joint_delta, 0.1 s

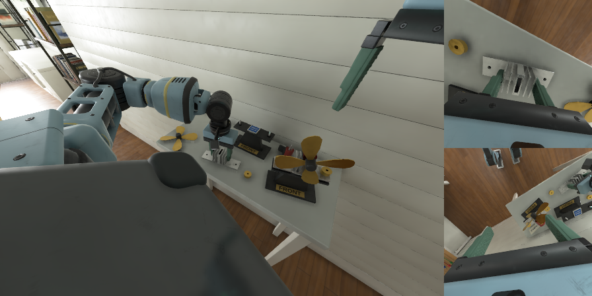R joints 155 1 -85 74 -57 104 -101, 428 56 1162, 0 0 -100, 0 100 0, 110. L joints 120 78 -99 122 85 -82 74, 412 377 833, 1 0 -100, -49 87 -1, 57. Torso joints 357. Base. Head 53 45. Camera 180 65 1260, 43 56 -71, 80 -60 0

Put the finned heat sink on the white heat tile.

L500500500500500500500483
